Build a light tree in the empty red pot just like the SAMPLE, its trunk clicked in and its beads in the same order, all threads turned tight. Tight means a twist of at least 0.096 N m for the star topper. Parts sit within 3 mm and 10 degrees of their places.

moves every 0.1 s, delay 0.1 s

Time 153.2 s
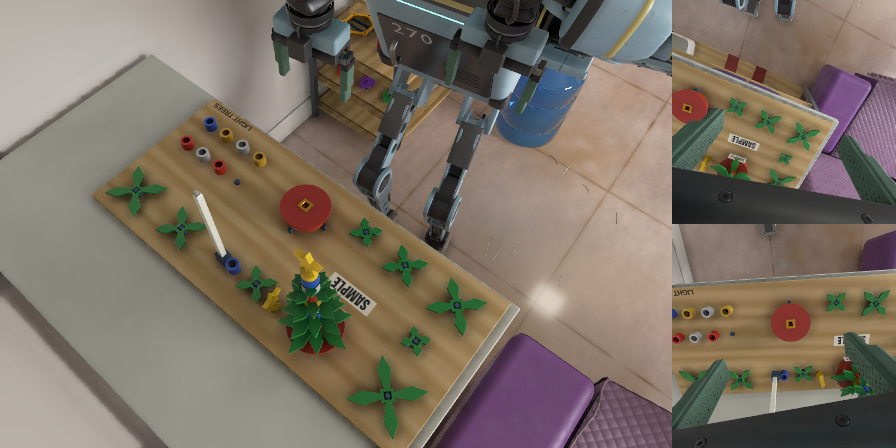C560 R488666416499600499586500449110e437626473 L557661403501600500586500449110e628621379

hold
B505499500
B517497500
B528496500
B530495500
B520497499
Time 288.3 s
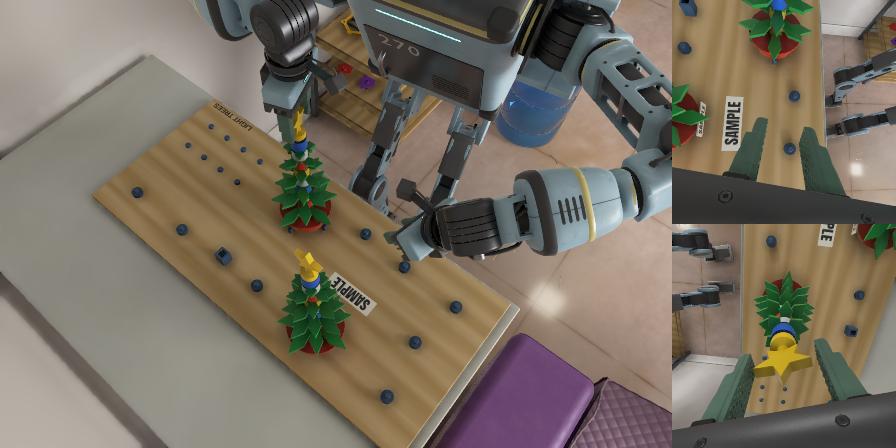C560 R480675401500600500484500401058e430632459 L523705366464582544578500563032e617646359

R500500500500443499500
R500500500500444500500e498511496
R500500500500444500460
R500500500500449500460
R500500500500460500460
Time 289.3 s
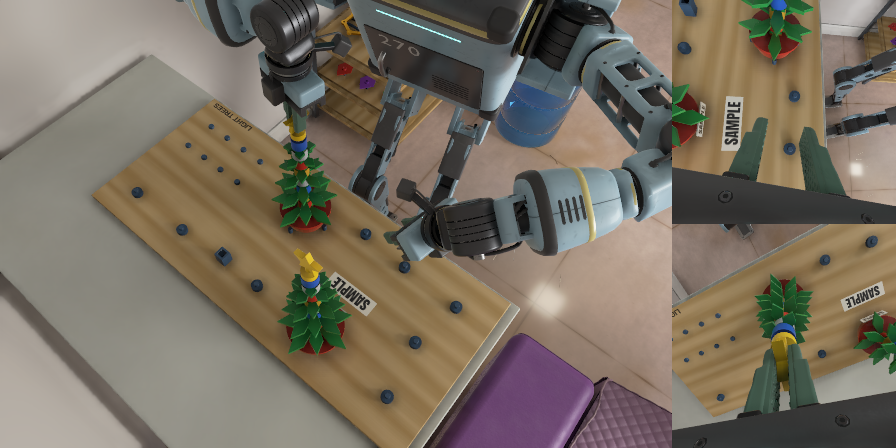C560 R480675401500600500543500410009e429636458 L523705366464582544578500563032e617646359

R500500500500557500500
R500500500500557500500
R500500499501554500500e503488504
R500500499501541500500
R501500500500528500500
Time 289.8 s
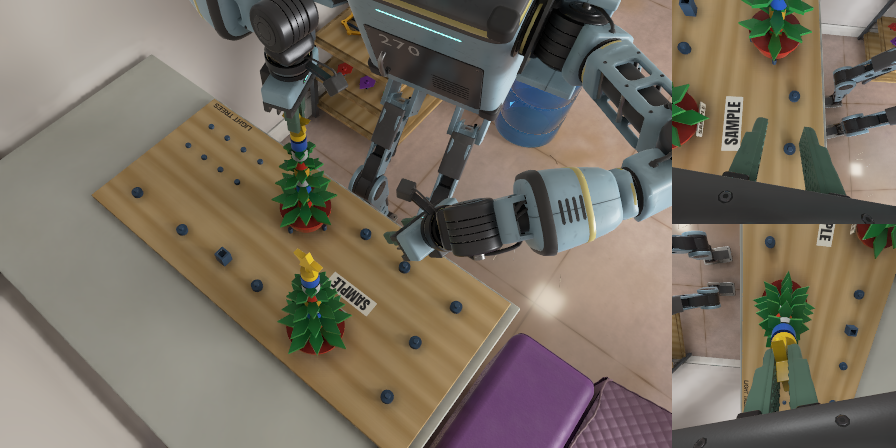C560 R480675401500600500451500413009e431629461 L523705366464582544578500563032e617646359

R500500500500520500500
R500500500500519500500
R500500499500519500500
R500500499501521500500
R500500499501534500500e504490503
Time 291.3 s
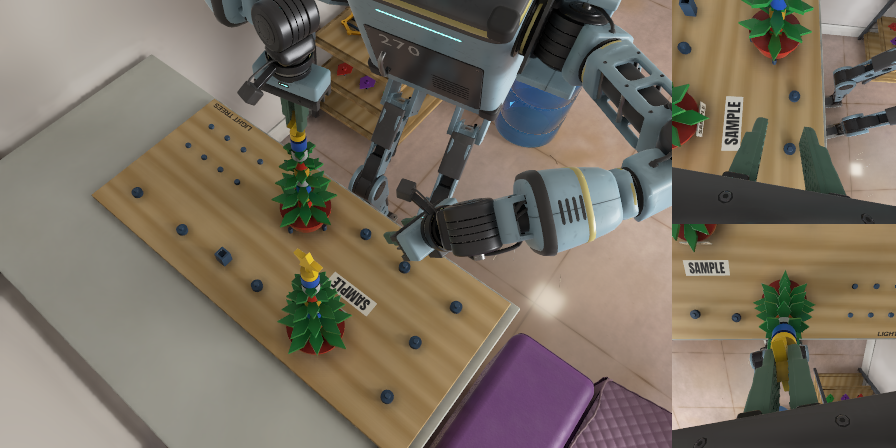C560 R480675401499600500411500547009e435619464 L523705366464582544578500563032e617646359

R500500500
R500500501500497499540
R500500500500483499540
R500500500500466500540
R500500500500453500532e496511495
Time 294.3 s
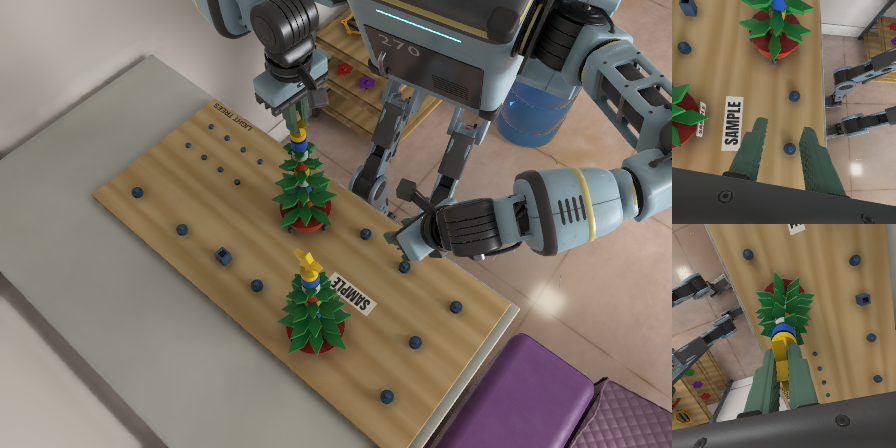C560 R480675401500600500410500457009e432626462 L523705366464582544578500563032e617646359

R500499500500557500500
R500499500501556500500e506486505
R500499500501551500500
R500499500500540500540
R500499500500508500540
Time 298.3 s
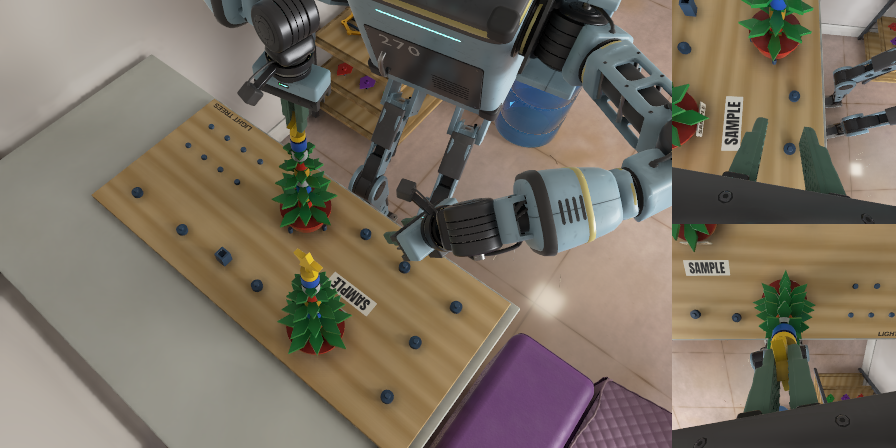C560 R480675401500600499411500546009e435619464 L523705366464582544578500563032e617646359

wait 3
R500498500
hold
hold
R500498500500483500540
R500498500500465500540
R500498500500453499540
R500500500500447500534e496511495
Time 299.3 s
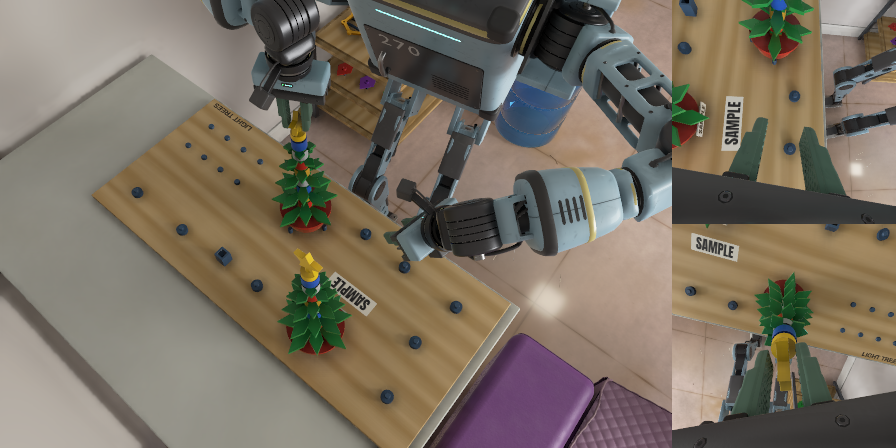C560 R480674401500600499400500495045e433623463 L523705366464582544578500563032e617646359

R500501500500443500500
R501501500500443500500
R500501500500443500500
R500500500500443500500e497511496
R500500501500443500500
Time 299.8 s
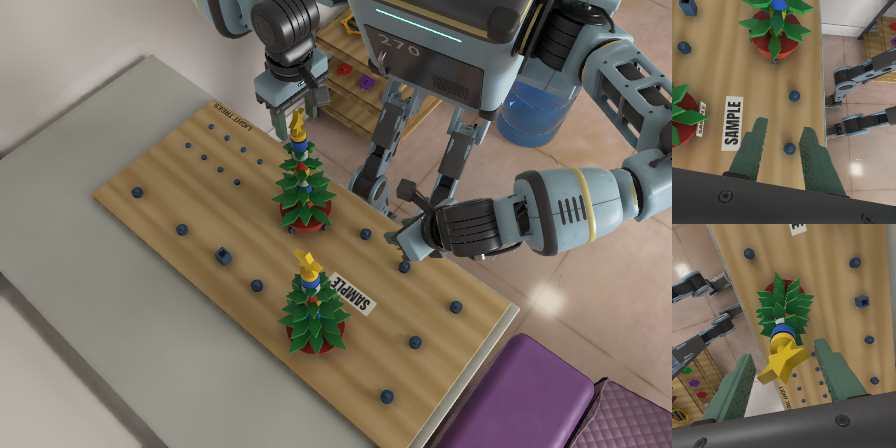C560 R480674401500600500446500416057e431630460 L523705366464582544578500563032e617646359

R500500501500444500500
R500500500500444499500e497510497
R500500500500443499500
R500500500500443500500
R500501500500444500460
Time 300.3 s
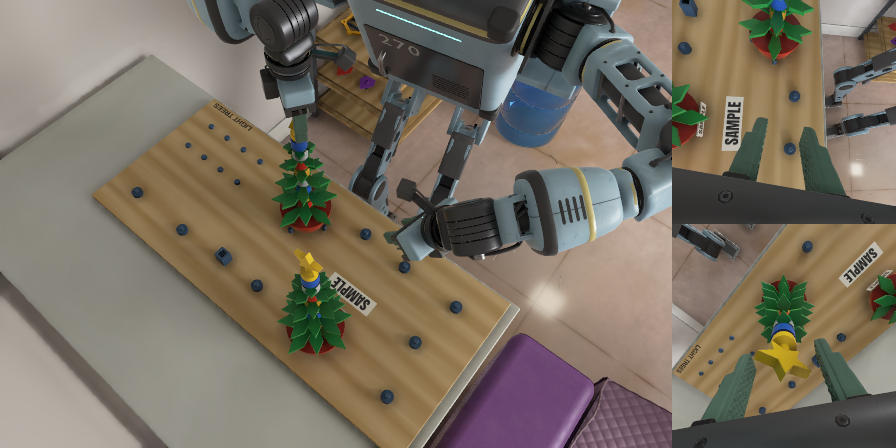C560 R480674401500600500545500411057e429636458 L523705366464582544578500563032e617646359

R500500500500449500460
R500500500500460500460e500498501
R500500500500491500465e502486505
R500500500500525500500
R500500500500546500500
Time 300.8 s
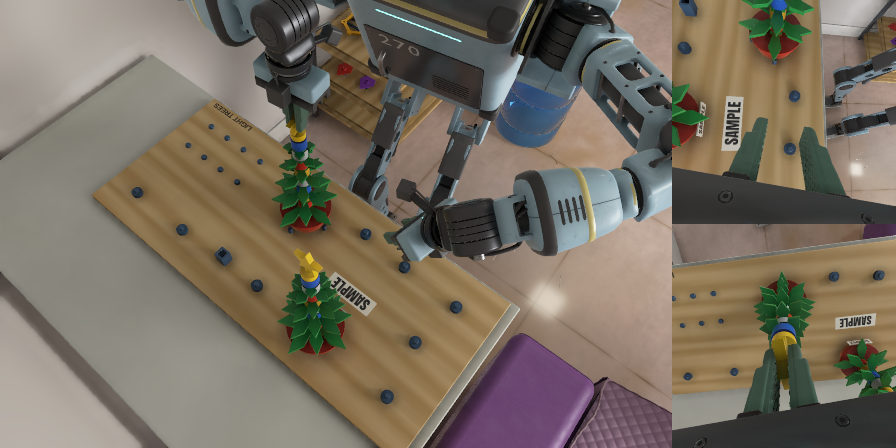C560 R480675401500600500574500433010e430635458 L523705366464582544578500563032e617646359

R500500500500554500500e502488505
R500500500500556500500 L500500500
R500500500500557500500
R500500500500557500500e504486505
R500500499501556500500
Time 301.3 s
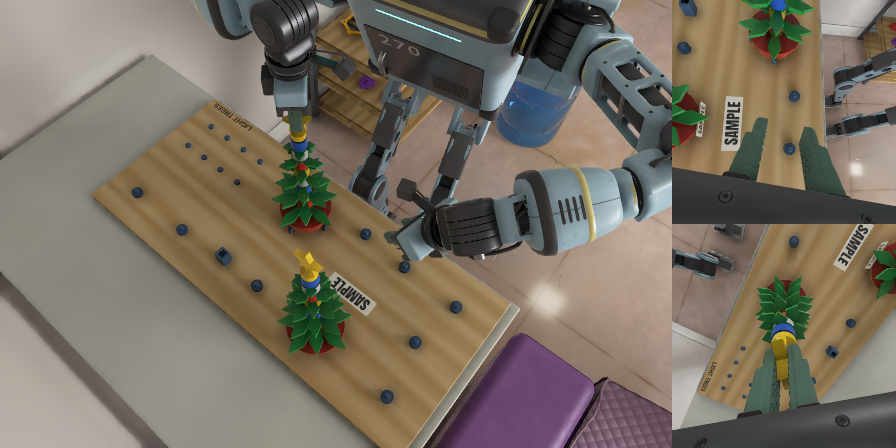C560 R480675401500600500471500404009e431628461 L523705366464582544578500563032e617646359

R500499499501555500500
R500499500501555500500
R500500500501555500500
R500499500501556500500
R500499500501556500500
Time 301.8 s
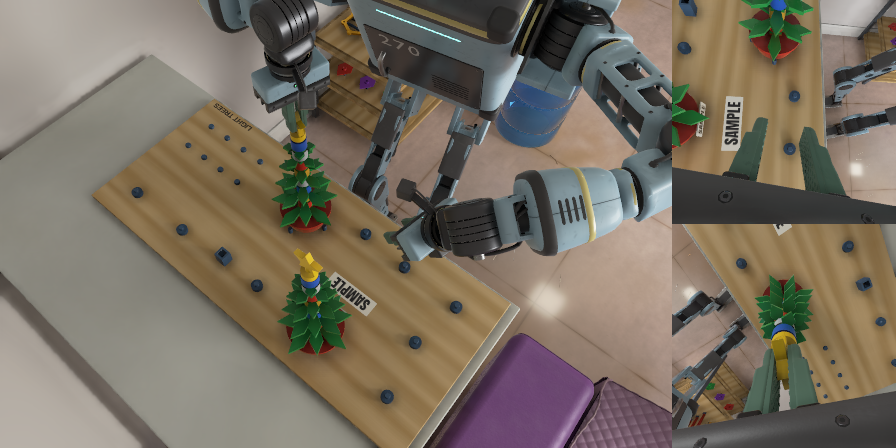C560 R480675401500600499403500474009e433623463 L523705366464582544578500563032e617646359

R500499500501556500500
R500499500501552500500e508485504
R500499500501543500540
R500499500501512500540
R500499500500478500540
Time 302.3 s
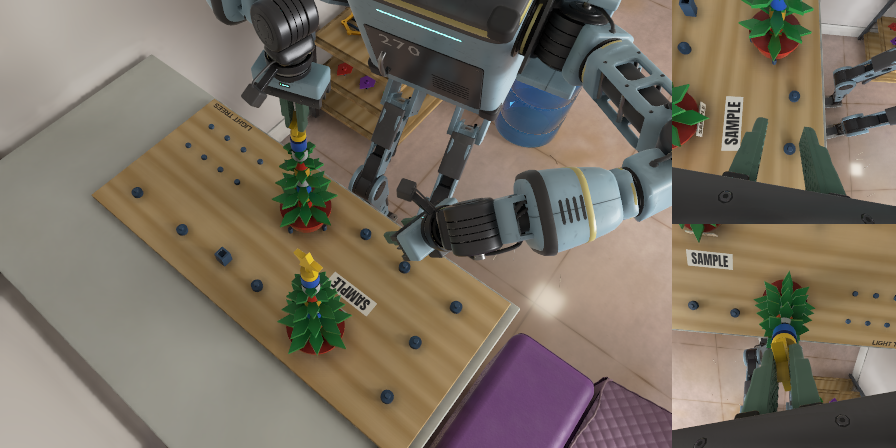C560 R480674401500600500407500537026e436617465 L523705366464582544578500563032e617646359

R500501500500455500532
R500501500500446500500e494513495
R500500500500444500500
R500500501500444500500
R500500500500444499500e495514495
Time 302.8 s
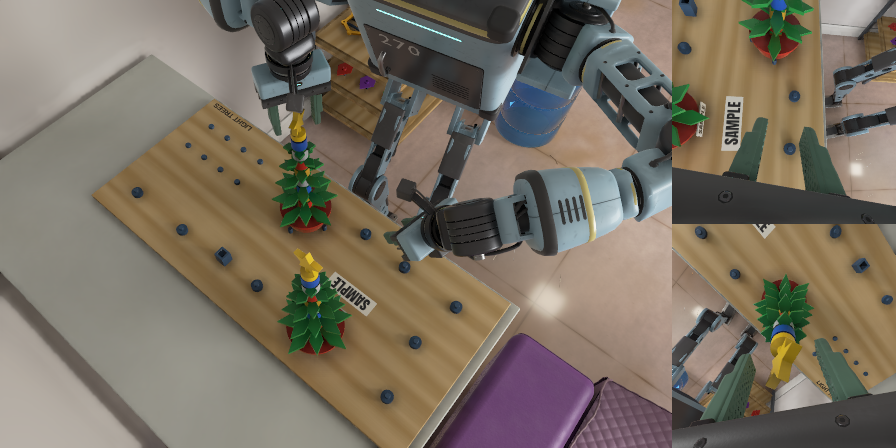C560 R480674401500600500421500438058e432625462 L523705366464582544578500563032e617646359

R500500500500444500500
R500500500500443500500
R500500500500443500500e496512496
R500500500500444499500
R500500501499443500500
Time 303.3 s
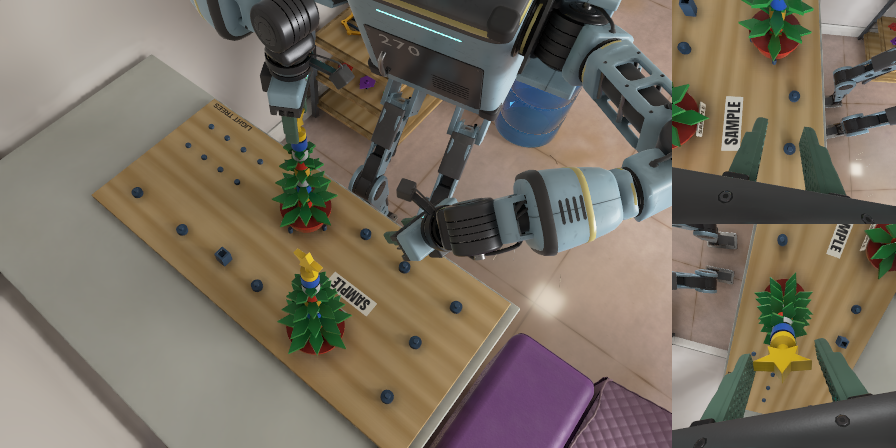C560 R480674401500600500513500401058e430631460 L523705366464582544578500563032e617646359

R500501500500443500500e498511496
R500500500500444500460
R501500500500449500460
R500500500500458500460
R500501500500488500460e500500500
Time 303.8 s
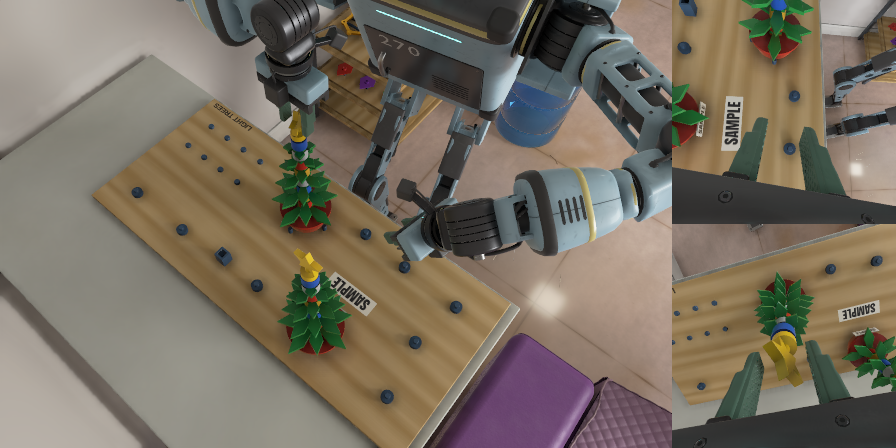C560 R480674401500600500585500447020e429637457 L523705366464582544578500563032e617646359

R500501500500522500473
R500499500500544500500
R500499500500553500500
R500499500500556500500e503487504
R500499500500557500500
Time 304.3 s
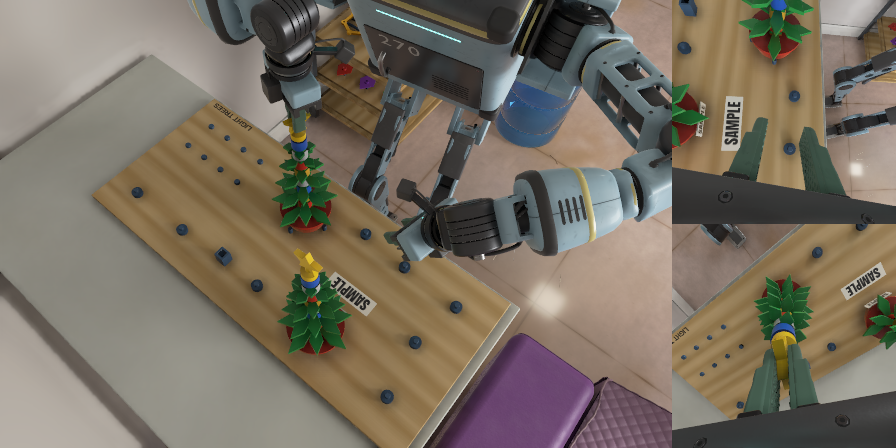C560 R480675401500600500525500403009e430633459 L523705366464582544578500563032e617646359

R500499500500557500500e504485505
R500499500501557500500
R500499499501556500500
R500499499501556500500e505486504
R500499500500557500500
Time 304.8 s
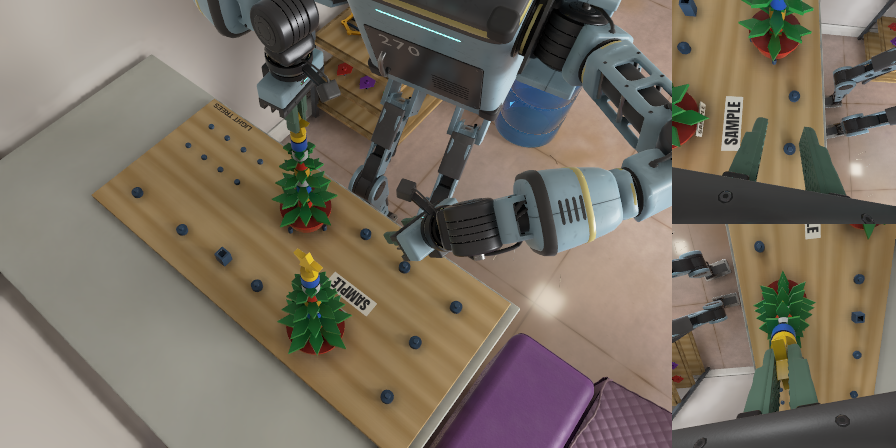C560 R480675401500600500429500430009e432626462 L523705366464582544578500563032e617646359

R500499500500557500500
R500499500501557500500e506486505
R500499500501556500500
R500499500501552500500
R500499500500544500500
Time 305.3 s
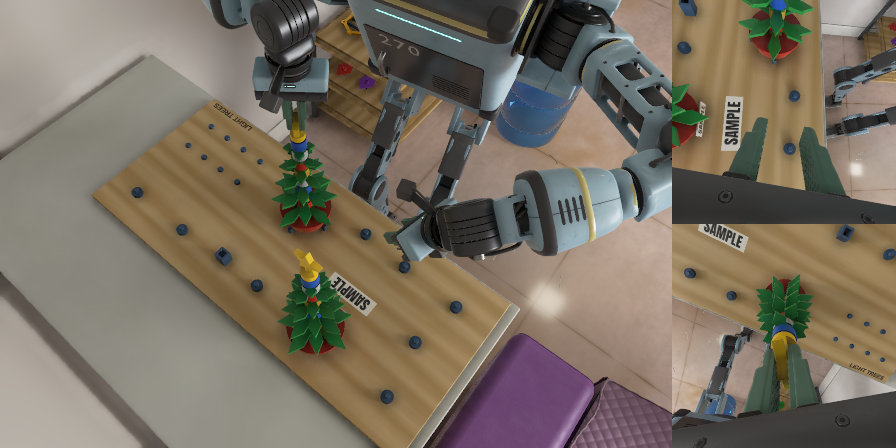C560 R480675401500600500405500531009e435619464 L523705366464582544578500563032e617646359

R500499500500528500500
hold
hold
hold
R500499500500482500540e499502499
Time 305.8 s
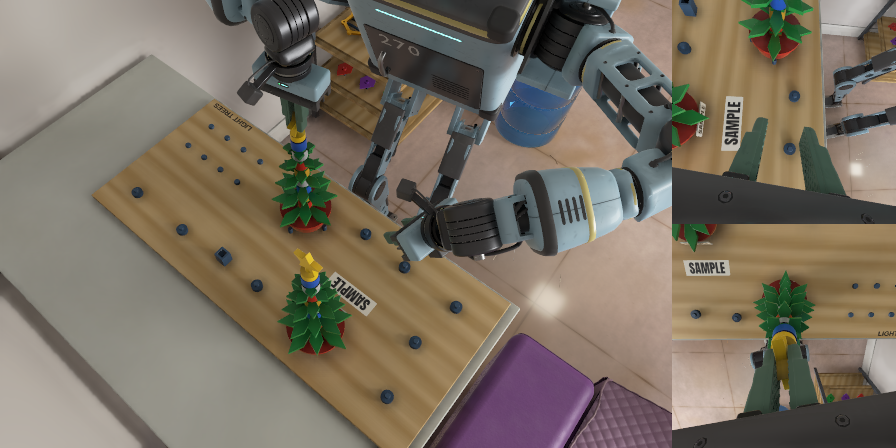C560 R480675401500600499412500547009e436617465 L523705366464582544578500563032e617646359

R500499500500464500540
R500499500500452500540
R500501500500447500532e494514495
R500501500500445499500
R500500500500443500500
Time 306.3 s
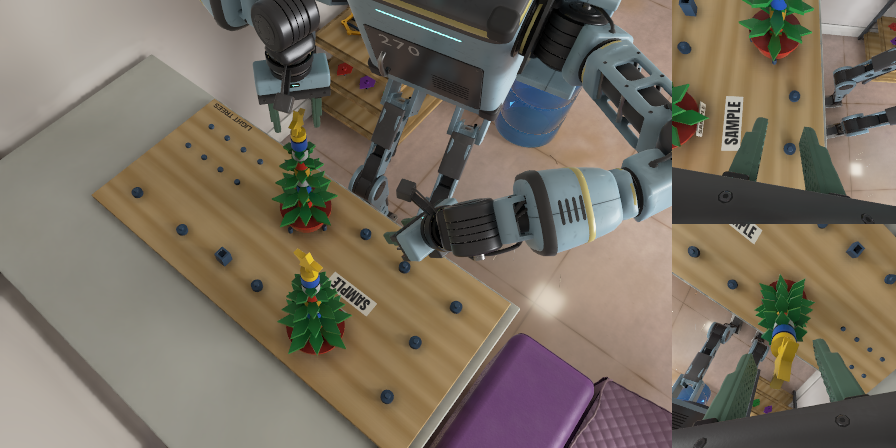C560 R480675401500600500407500464058e433623463 L523706366464582544578500563032e617646359

R500500500500443500500e496512495
R500500500500443500500
R500500501500444500500
R500501501500443500500e496512496
R500501500500443499500
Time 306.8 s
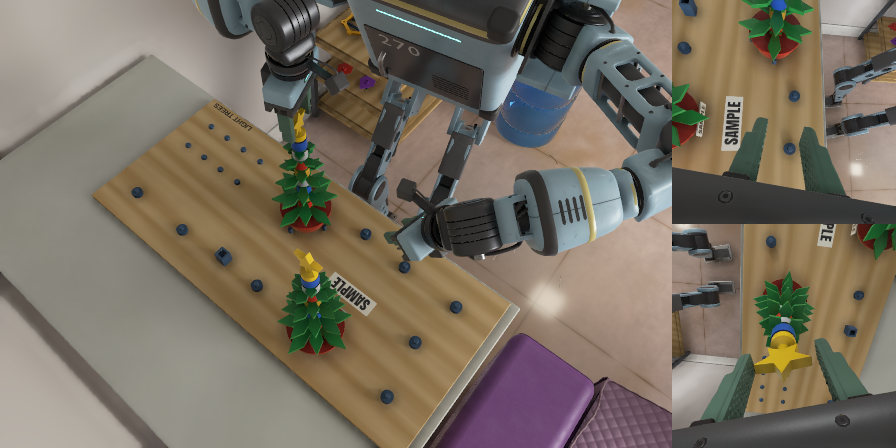C560 R480675401500600500484500401058e431630460 L523705366464582544578500563032e617646359

R500500500500443499500
R500500500500444500500e498511496
R500500500499445500460
R500500500500449500460
R500500500500460500460e499506498
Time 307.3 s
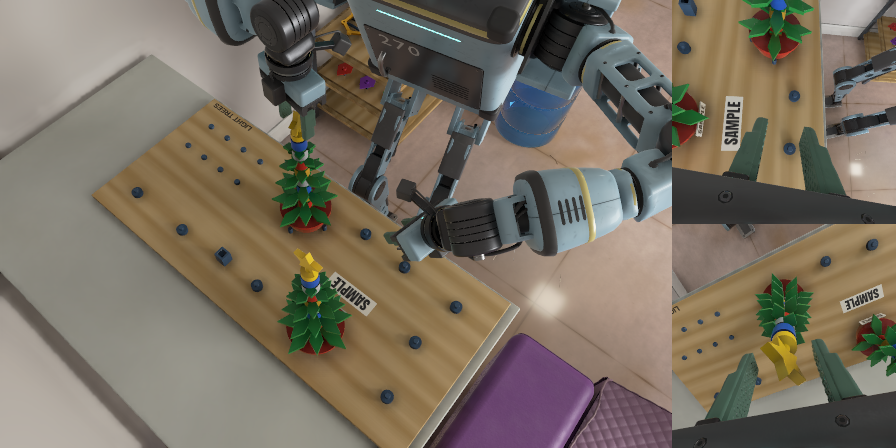C560 R480674401500600500576500435039e429637458 L523705366464582544578500563032e617646359

R500500500500492500461
R500500500500525500500
R500500500500545500500
R500500500500554500500e502487505
R500500500500557500500
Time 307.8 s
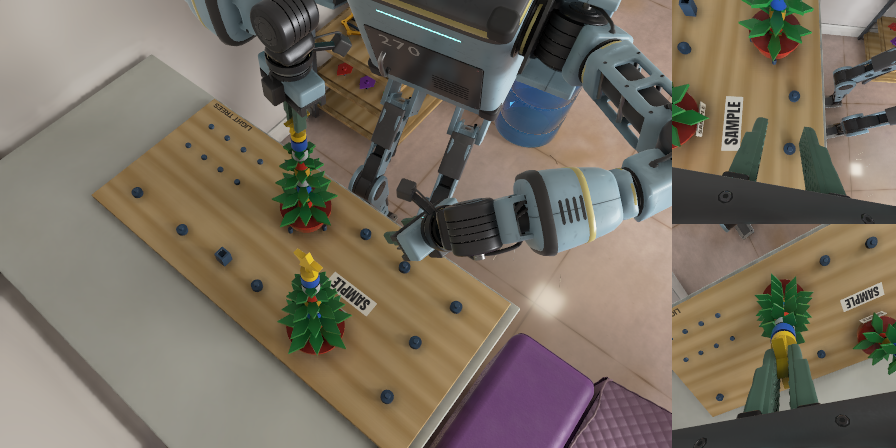C560 R480675401500600500543500410010e430634459 L523705366464582544578500563032e617646359

R500500500500557500500
R500500500501557500500
R500500500501556500500e504487504
R500500500501557500500
R500500500501557500500
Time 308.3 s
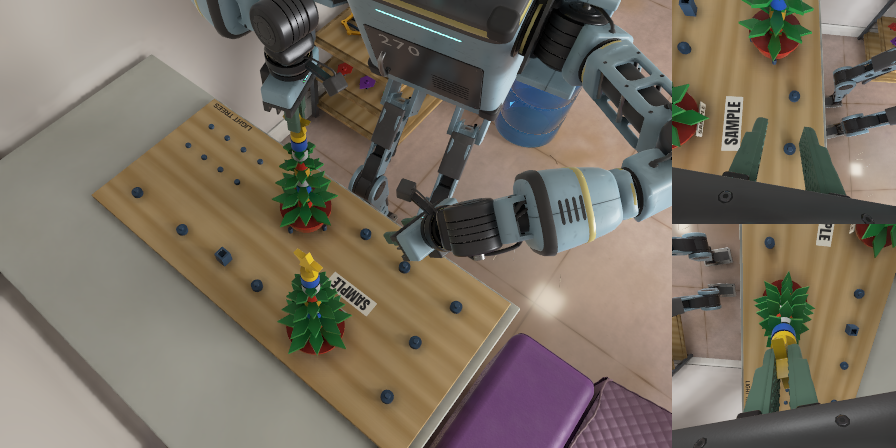C560 R480675401500600499443500418009e431628461 L523705366464582544578500563032e617646359

R500499499501556500500e506485504
R500499499501556500500
R500500500501557500500
R500500500501556500500e507486505
R500499500501551500500
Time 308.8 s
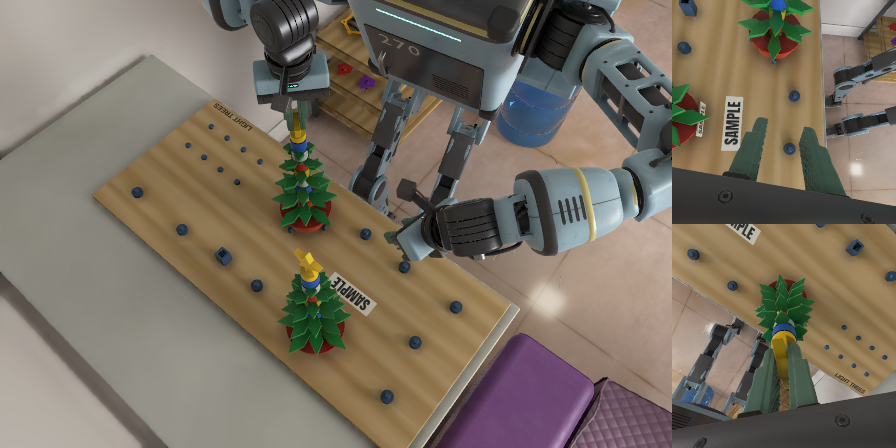C560 R480675401500600499401500517009e434620464 L523706366464582544578500563032e617646359

R500499500501540500540
R500499500501508500540
R500500500500475500540
R500501500500455500527e494511496
R500500500500446500500
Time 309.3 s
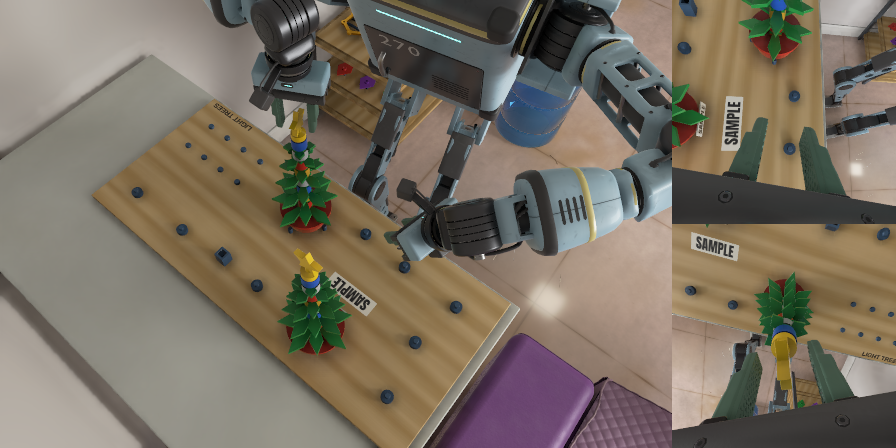C560 R480675401500600500400500505058e434621464 L523705366464582544578500563032e617646359

R500500500500443500500
R500501500500444500500e494514496
R500500500500443499500
R500500501500443499500
R500500500500444500500e496512496
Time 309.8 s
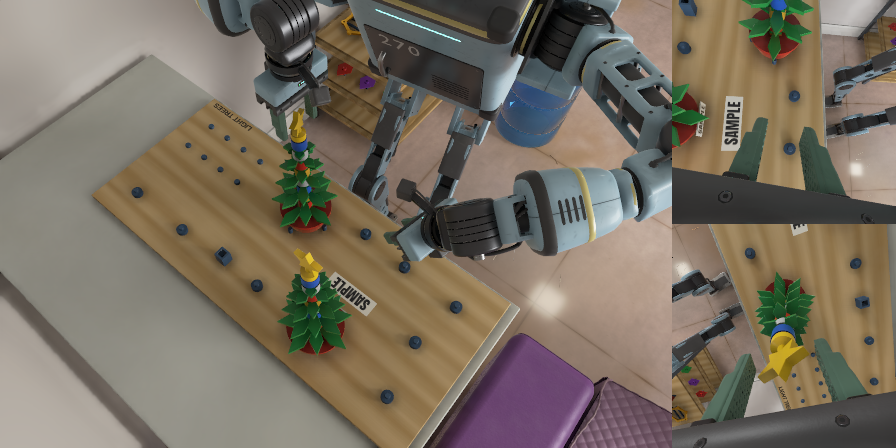C560 R480674401500600500455500411058e431629461 L523705366464582544578500563032e617646359

R500500500500444500500
R500500500500443500500e498510496
R500501500499443500500
R500500501499443500500
R500500500500445500460e499510495
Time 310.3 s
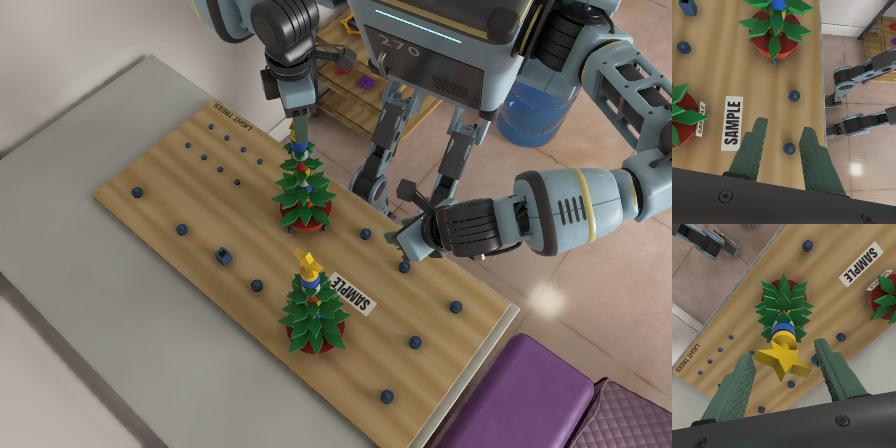C560 R480674401500600499555500416057e430635459 L523705366464582544578500563032e617646359

R500500500500449500460
R500500500500459500460
R500501500500489500463
R500500500500519500500
R500500500501538500500e501490504
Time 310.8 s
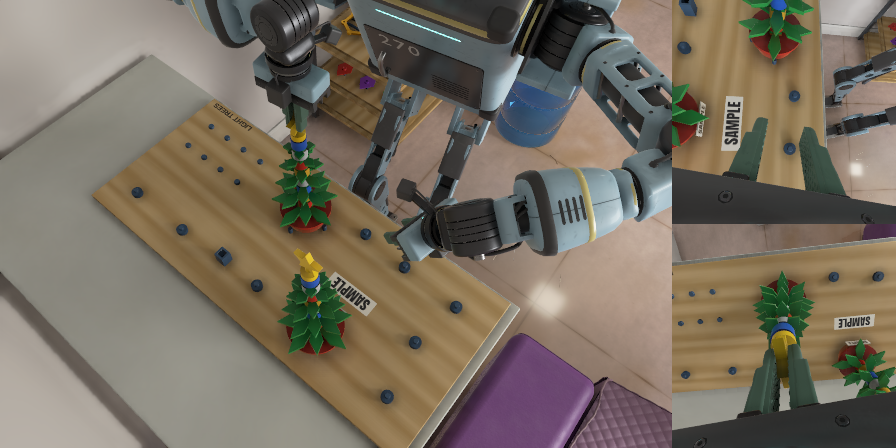C560 R480675401500600499577500437010e429637457 L523705366464582544578500563032e617646359

R500500500501545500500
R500500500500547500500
R500500500500547500500
R500500500500543500500e502490504
R500500500500535500500
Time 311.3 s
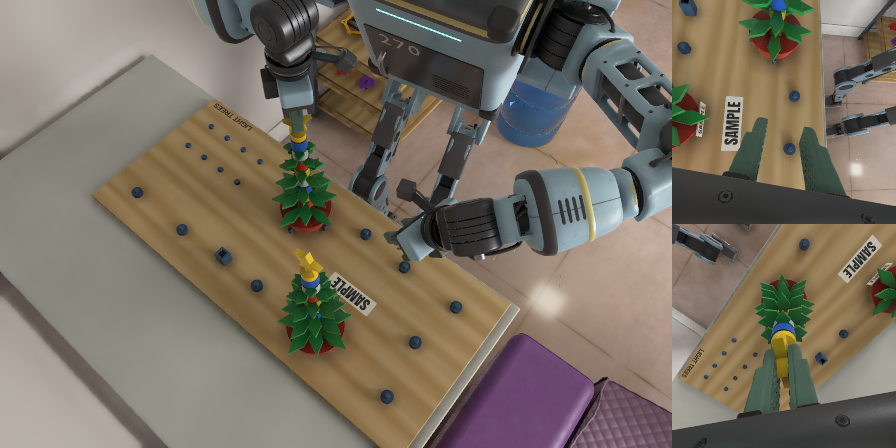C560 R480675401500600500505500400009e430632459 L523705366464582544578500563032e617646359

R500500500500521500500
hold
hold
hold
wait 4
R501502500500503500500
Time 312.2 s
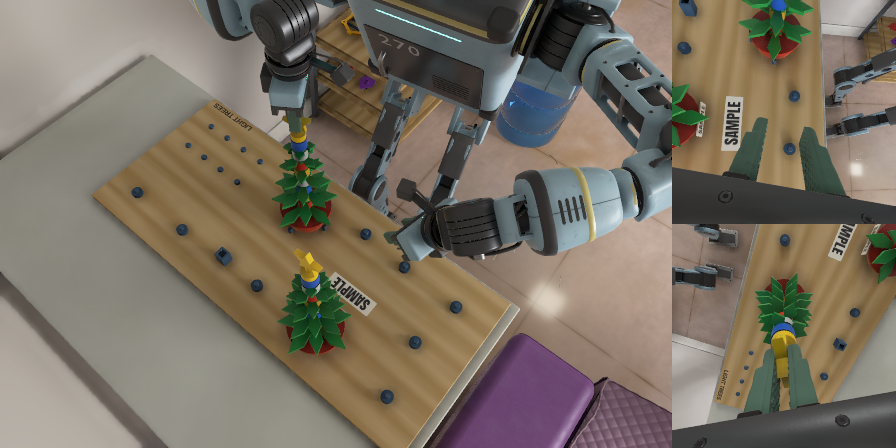C560 R480675401500600500487500401009e430631460 L523705366464582544578500563032e617646359

R501504500500508500500
R500506499500513500500
R500506499501517500500
R500506499501518500500
R500505500500518500500
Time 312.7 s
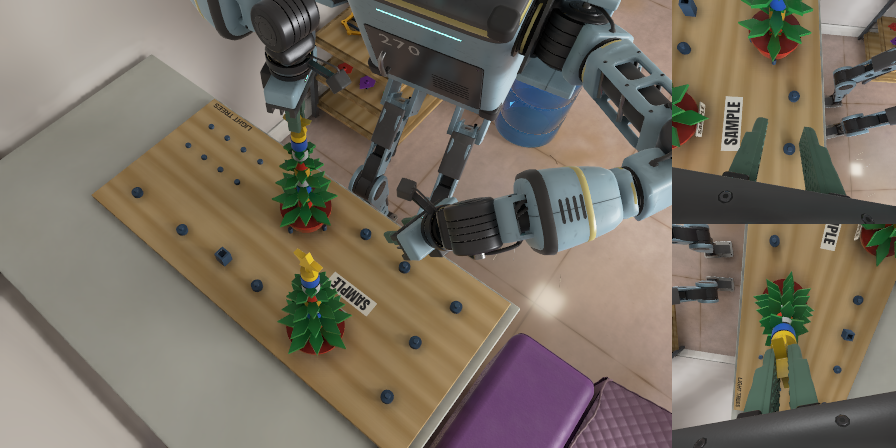C560 R480675401500600500464500407009e431630460 L523705366464582544578500563032e617646359

R500505500500518500500
R500505499501518500500
R500505499501517500500
R500505499500516500500
R500505500500512500500
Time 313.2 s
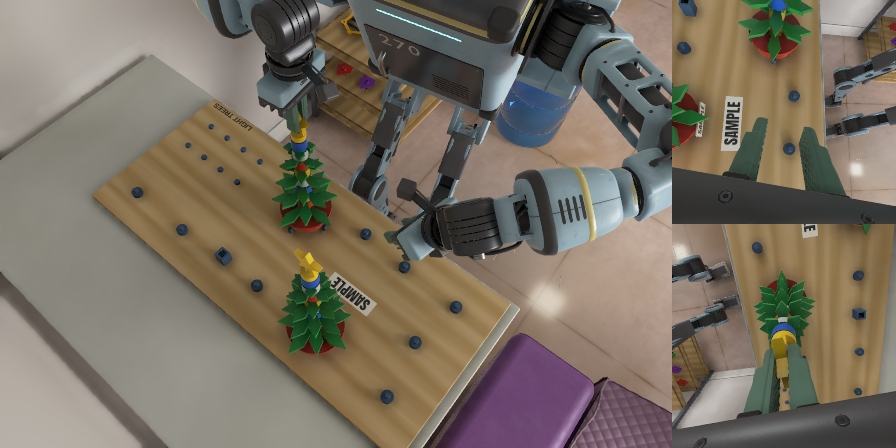C560 R480675401500600499437499422009e431628461 L523705367464582544578500563032e617646359

hold
R500505499
hold
hold
R500500499
R500500499500501500519
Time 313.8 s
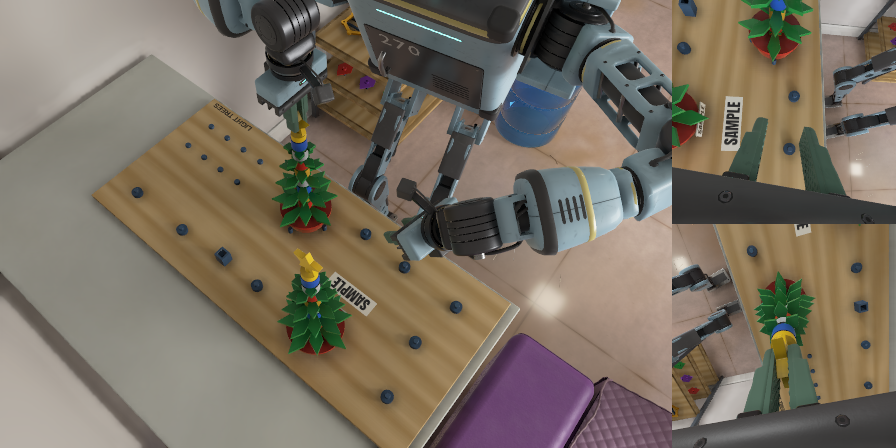C560 R480675401500600499434499425010e431628461 L523705366464582544578500563032e617646359

hold
hold
R500499501
R500498500501500500540
R500491500501500500540
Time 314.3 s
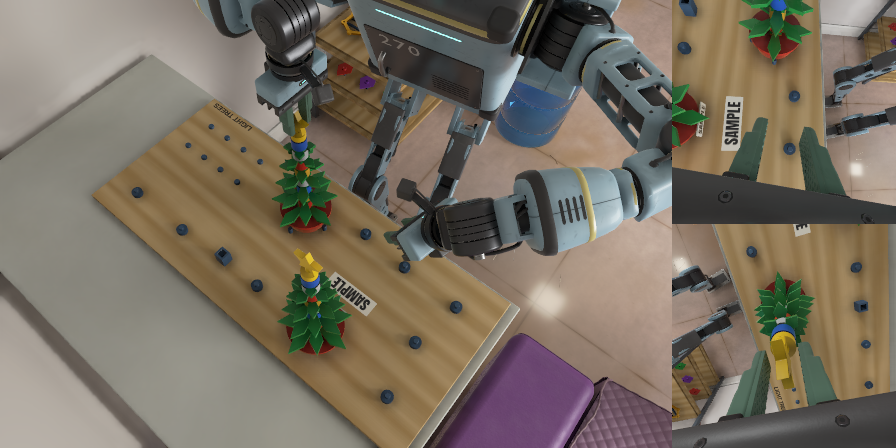C560 R480674401500600500433500425042e431628461 L523705366464582544578500563032e617646359

R500483500500500500537
R500473500
R498467503
R494467512
R489473524
